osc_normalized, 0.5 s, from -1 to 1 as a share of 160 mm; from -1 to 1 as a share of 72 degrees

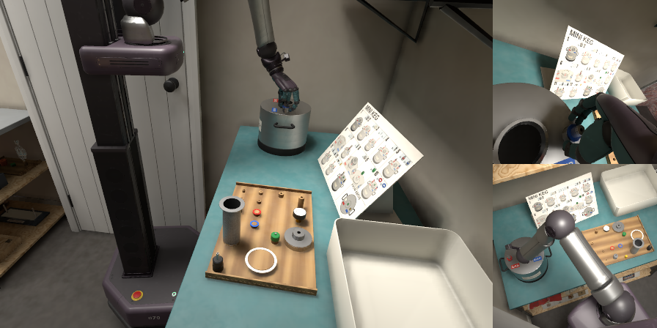R 554 126 994, 0 0 -100, 67 -74 1, 33, tips 15 23 124, 24 70 125, 6 71 125, -10 40 62, -21 39 56. Base. Camera 285 -992 1394, 9 85 -51, 100 -8 4

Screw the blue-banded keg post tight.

[-0.011, -0.001, 0.002, 0.003, 0.004, 0.529, 0.44, 0.000, 0.000, 0.000, 0.000, -0.038, 0.000, 0.000, -0.026, 0.001, 0.001, -0.001, 0.013, -0.001, 0.000, 0.008, 0.000, 0.000, 0.000]
